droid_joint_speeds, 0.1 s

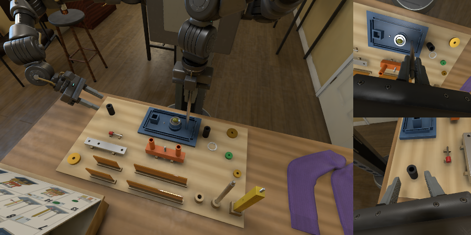R joints 88 64 -108 102 -49 39 -151, 429 -304 884, -19 72 -67, 97 26 1, 53. L joints 124 9 -114 120 -58 21 20, 416 72 1006, 0 0 -100, -1 100 0, 11. Torso joints 704. Base. Camera 829 128 1442, -59 -14 -80, -26 96 2

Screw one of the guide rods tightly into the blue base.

[0.00, -0.01, 0.00, -0.01, 0.00, 0.00, 0.00, 0.52, 0.03, -0.02, -0.06, -0.01, 0.06, 0.01, -2.25, 1.00, 0.002, 0.000, 0.000, 0.00]
